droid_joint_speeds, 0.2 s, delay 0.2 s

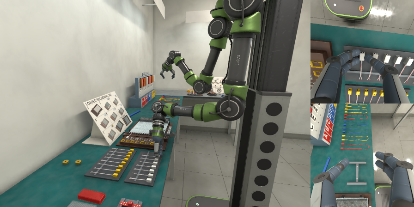R joints 35 9 127 0 -87 126, 446 -562 370, -1 -63 -78, -100 -7 7, 62, tips 0 -40 146, 12 39 146, -12 39 147. L joints -21 -5 91 -37 -100 -70, 399 169 26, 0 0 -100, -1 100 0, 9, tips 0 13 146, 12 -13 147, -12 -13 147. Torso joints 749. Base. Camera 258 905 481, 20 -95 -24, -98 -20 0

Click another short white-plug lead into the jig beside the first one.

[0.00, 0.00, 0.00, 0.00, 0.00, 0.00, 0.51, 0.000, 0.000, 0.000, 0.000, 0.000, 0.000, 0.000, 0.000, 0.000, 0.00, -0.03, 0.22, -0.02, -0.15, -0.12, 1.00, 0.000, -0.013, -0.004, 0.000, 0.007, -0.003, 0.000, 0.010, -0.004, 0.000, 0.000, 0.000, 0.00]
